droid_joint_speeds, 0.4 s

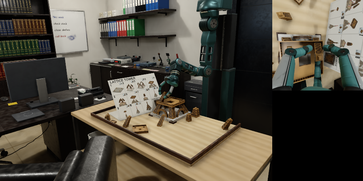R joints 20 -3 118 28 -85 92, 447 -113 166, 36 -35 -87, -49 -86 15, 35, tips 0 -26 153, 23 13 153, -22 13 152. Torso joints 767. Base. Camera 1535 806 594, -64 -72 -26, -74 68 -4

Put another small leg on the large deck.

[-0.01, -0.01, 0.05, 0.00, -0.03, 0.02, 0.74, 0.000, 0.000, 0.000, 0.000, 0.000, 0.000, 0.000, 0.000, 0.000, 0.000, 0.000, 0.000, 0.000]
